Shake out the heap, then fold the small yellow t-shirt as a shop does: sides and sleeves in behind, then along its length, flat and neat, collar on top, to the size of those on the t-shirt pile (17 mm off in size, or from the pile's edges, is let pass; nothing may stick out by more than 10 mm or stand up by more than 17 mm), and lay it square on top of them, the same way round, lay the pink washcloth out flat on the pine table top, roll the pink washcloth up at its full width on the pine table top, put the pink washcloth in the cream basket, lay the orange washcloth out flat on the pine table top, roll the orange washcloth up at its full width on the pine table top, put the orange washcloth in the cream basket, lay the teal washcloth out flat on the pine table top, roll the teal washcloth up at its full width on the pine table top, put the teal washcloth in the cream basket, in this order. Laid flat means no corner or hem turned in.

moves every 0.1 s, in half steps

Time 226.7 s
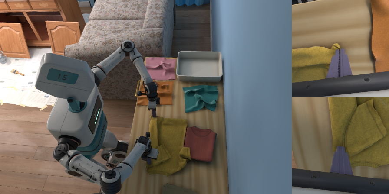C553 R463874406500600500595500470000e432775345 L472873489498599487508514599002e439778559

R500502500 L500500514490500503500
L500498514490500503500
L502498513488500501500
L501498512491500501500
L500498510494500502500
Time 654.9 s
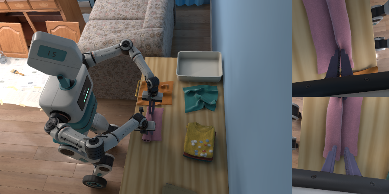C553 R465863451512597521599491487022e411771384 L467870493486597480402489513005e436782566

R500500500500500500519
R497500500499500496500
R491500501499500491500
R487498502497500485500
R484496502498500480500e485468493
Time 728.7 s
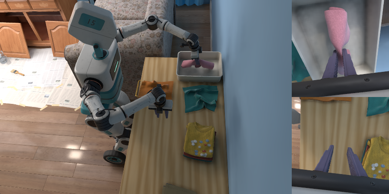C553 R488828459502599514599500484040e420760415 L555852587519597514513484598014e478776616

L505524538504502499500
L505522538504500499500
L505518538504500499500
L506518540
L505518541504500499500
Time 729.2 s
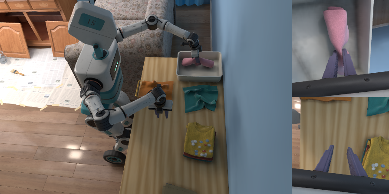C553 R488828459502599514599500484040e420760415 L557859599520597517513480597014e478779620

L503518539
L505518538
L506518535
L505518531
L503514525
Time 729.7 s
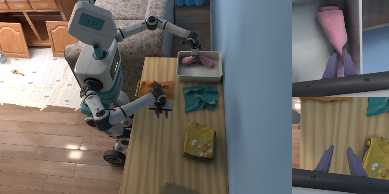C553 R488828459502599514599500484040e420760415 L558864608520596518513479597014e477782624

L503508518
L501504509
hold
hold
L498502501
L498504501e499492498
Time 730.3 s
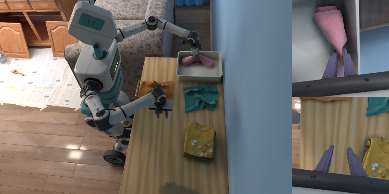C553 R488828459502599514599500484040e420760415 L558864610520596518513479597014e477783625

L500508500e499494496
L499510496e502504496
L499514496
L499516496
L500514493
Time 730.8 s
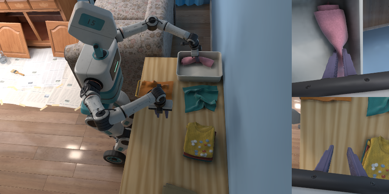C553 R488828459502599514599500484040e420760415 L558868609520596518513479597014e477784624

L499512491
L500508493
L498506494
hold
L499504498
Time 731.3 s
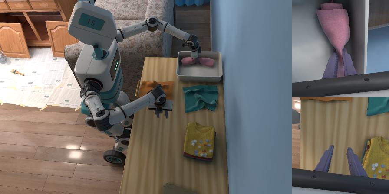C553 R488828459502599514599500484040e420760415 L558869608520596518513479597014e477784623

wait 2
L500504497497500500538
L500502497496500501500
L498502497
L499502498497502502500
L502500499496502501500
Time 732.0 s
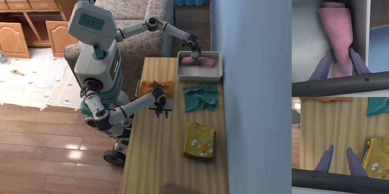C553 R488828459502599514599500484040e420760415 L558870607520597516514481597052e477785623

L502498499496500501500
L499498498
hold
hold
hold
hold
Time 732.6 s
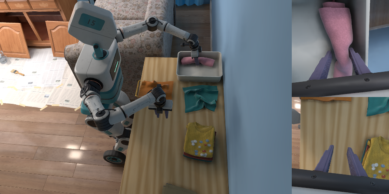C553 R488828459502599514599500484040e420760415 L558869607519597514514483598052e477785624

L500490500
L502478499497500500500
L500466497496500501500
L499458496496500501500
L500452493496498501500
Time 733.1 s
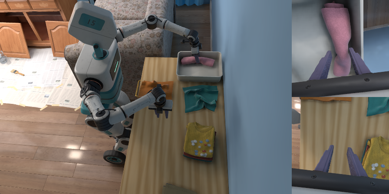C553 R488828459502599514599500484040e420760415 L558861606519597511513486598052e476782625

L499448491494496502500
L495446489492494503500
L491446487492492506500
L485450486493490507500
L483450483493488507500
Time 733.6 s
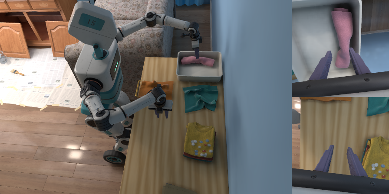C553 R488828459502599514599500484040e420760415 L555847603514599506506493600052e475776625

L478450479493488507500
L477452477493490507500
L477456477495492506500
L477462477495492506500
L480470482496492505500
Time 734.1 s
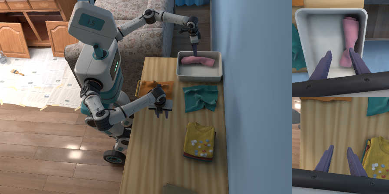C553 R488828459502599514599500484040e420760415 L549834597508600501497499600052e474770625

L483480487498494504500
L493490493
L499496498498500501500
L500500500
hold
B499500500
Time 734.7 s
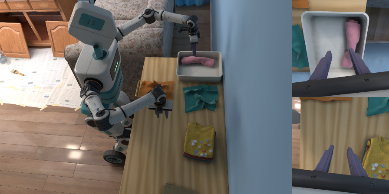C553 R488828459502599514599500484040e420760415 L547832596507600500496500600052e474769625

B491500501
B477500502
B462500503
B451500504
B446500504
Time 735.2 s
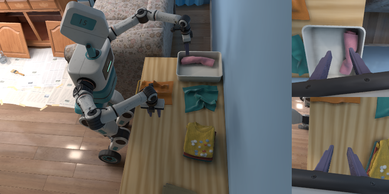C553 R477828462502599514599500485040e406760417 L535833599507600500495500600052e459769628

B448500504
B456500504
B469500503
B486500501
hold
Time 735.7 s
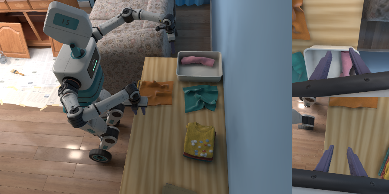C553 R454827466502599514599500486040e387760421 L511832604507600500494500600052e437769632

hold
hold
hold
hold
hold
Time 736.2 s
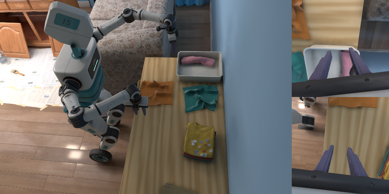C553 R455828466502599514599500486040e388760421 L512832604507600500494500600052e438769632

R504500502500496500500 L497500495500494500488
R506500505499492498500 L489498488497486500500
R510500510497490500500 L483496483497478500500
R512500513497486500500 L479496478497472500500
R516502516496482498500 L477496475497468500500
